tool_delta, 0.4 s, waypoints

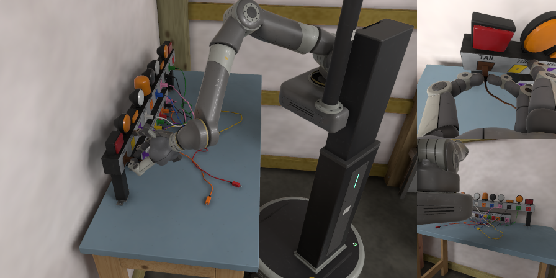R -245 755 906, -81 54 24, 18 -15 97, 6, tips 0 -17 158, 30 95 176, 0 12 161, -30 104 173. Base. Camera 1778, 0 60 80, 100 0 0

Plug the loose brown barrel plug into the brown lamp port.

R502501490500499500514t500492500i500510495m500510500r500507496 B500500500
